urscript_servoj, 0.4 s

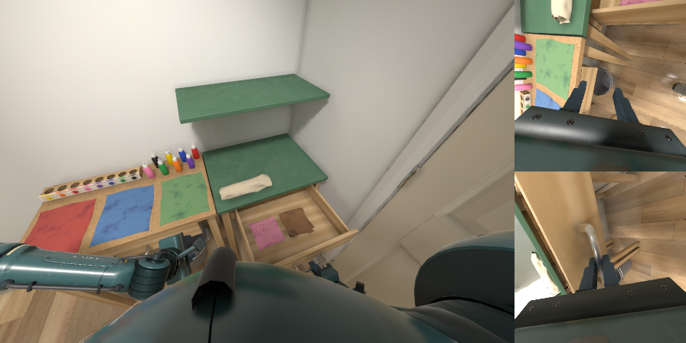R joints -12 52 -62 97 -63 -39 24, 272 -257 723, 76 13 -64, -63 -12 -77, 12. L joints 70 46 -125 128 5 -69 30, 359 163 882, 58 -7 -81, -81 -14 -57, 49. Torso joints 507. Base. Head -10 45. Camera 109 -14 1437, 70 -12 -71, -17 -98 0
servoj([-0.2031, 0.9037, -1.0880, 1.6894, -1.1054, -0.6797, 0.4158]) # right
rq_move(228) # right
servoj([1.2249, 0.8045, -2.1852, 2.2369, 0.0959, -1.2126, 0.5287]) # left
rq_move(142) # left
set_torso([0.507])
set_base([0.000, 0.000, 0.0000])
set_head([-0.1754, 0.7869])

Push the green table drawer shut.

servoj([-0.1838, 0.8976, -1.0823, 1.6861, -1.0759, -0.6667, 0.3976]) # right
rq_move(255) # right
servoj([1.2246, 0.8044, -2.1853, 2.2360, 0.0958, -1.2118, 0.5288]) # left
set_base([0.000, 0.000, -0.0004])
set_head([-0.1755, 0.7853])
